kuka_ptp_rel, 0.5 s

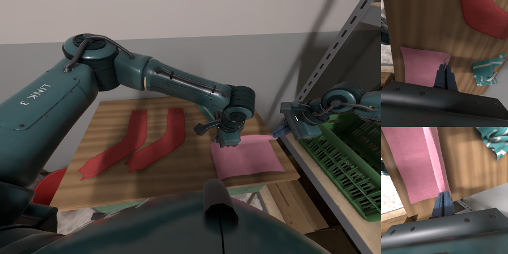R joints 99 61 -110 107 -88 57 -62, 485 -249 898, 23 25 -94, 93 24 29, 3. L joints 96 5 -104 98 78 -81 20, 428 -41 901, 29 7 -95, 92 24 30, 3. Torso joints 367. Base. Camera 108 12 1295, 67 10 -73, 15 -99 0

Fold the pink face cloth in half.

R: PTP_REL {A1 -7.98, A2 18.24, A3 -5.23, A4 19.11, A5 -25.21, A6 -14.86, A7 8.40}
R: GRIP(0.0)
L: PTP_REL {A1 -2.42, A2 -12.26, A3 -8.21, A4 9.33, A5 -11.65, A6 -5.04, A7 24.44}
L: GRIP(0.0)
SET_torso({t1 -1.0})
